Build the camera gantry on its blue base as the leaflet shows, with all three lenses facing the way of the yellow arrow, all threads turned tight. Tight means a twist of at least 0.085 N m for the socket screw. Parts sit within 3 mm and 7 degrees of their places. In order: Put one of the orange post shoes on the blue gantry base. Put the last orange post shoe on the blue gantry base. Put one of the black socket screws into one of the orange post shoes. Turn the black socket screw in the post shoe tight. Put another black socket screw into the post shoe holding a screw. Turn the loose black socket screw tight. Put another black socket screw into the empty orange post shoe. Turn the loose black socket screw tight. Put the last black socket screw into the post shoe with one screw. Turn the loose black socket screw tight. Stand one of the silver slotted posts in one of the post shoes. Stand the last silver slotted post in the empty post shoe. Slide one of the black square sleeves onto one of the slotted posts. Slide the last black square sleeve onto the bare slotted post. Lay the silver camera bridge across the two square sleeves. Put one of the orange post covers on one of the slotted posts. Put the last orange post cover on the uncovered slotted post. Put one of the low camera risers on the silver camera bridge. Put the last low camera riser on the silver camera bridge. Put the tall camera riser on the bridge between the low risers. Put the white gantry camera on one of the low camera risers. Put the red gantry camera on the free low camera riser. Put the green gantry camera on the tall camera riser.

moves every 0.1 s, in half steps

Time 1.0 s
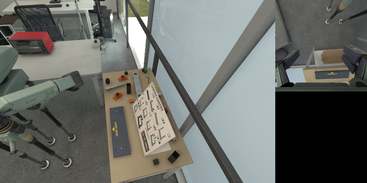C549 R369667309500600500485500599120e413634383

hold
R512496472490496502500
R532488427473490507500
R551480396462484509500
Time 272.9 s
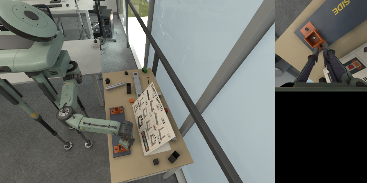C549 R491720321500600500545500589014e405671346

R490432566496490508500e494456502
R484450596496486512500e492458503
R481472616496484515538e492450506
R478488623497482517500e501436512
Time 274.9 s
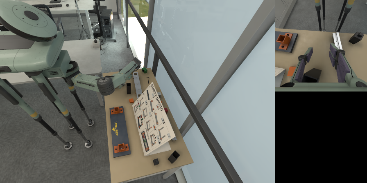C549 R467710451442576471463507593052e456650388

R481528616505488518500e556510600
R485540591505490514500e542516581
R491546557504494509500e528532551
R495534528
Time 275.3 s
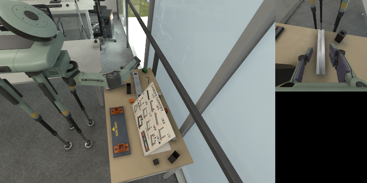C549 R463718468436570469457501590052e465655406

R500514507
hold
hold
R489514491
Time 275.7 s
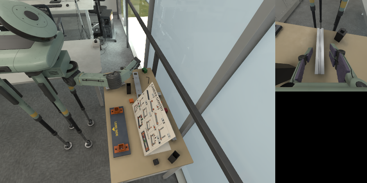C549 R463719468436571469457500590052e466656407

R479530483503500500500
R476534483
R476528487500500500500
R478524489
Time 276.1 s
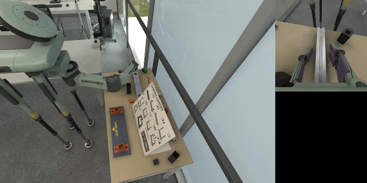C549 R458726465436571470457500590052e465659402

R481518491500500500469
R489510495
hold
hold
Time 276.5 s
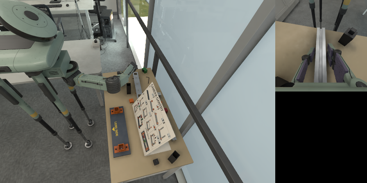C549 R456728464436571470457500590034e465661401

hold
hold
hold
hold
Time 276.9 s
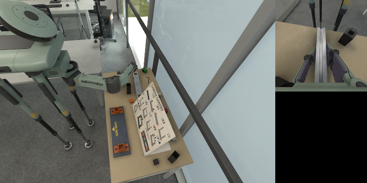C549 R456728464436571470457499590030e465661401

R500496500
R500474500e497480500
R502448496503500500500e490466492
R504426478519494499500e472464456
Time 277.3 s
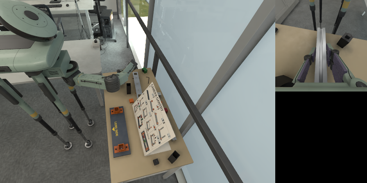C549 R456720463437572471456497590030e464657400

R505418458536488499500e452472421
R506432435549484497500
R507450419555480495500e423516383
R509464415559476493500e409508391
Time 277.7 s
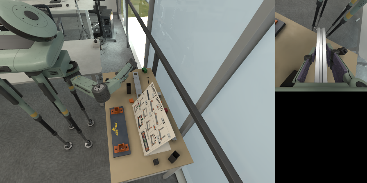C549 R458707448442581493444466576030e450655378

R509472418558474489500e405512403
R508476421557474484500e402514415
R509478423557474480500e401524425
R511476422556472475500e398526435
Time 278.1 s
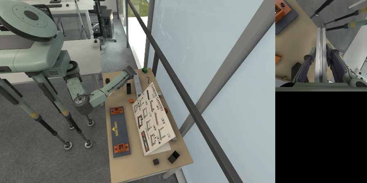C549 R460701431452585520426448543030e428658358

R509476423554472472500e406542446
R509476423551472469500e409546454
R509478423549474466500e414544465
R509478418547474462500e420550473
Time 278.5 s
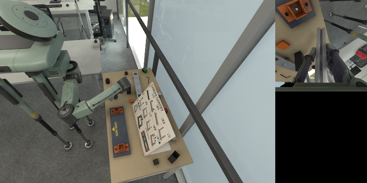C549 R463696414466582545409459507030e408668347

R509478415545474459500e427544480
R510482410542476459500e436546486
R511488407537480459500e445544492
R510508424529484465500e459536497
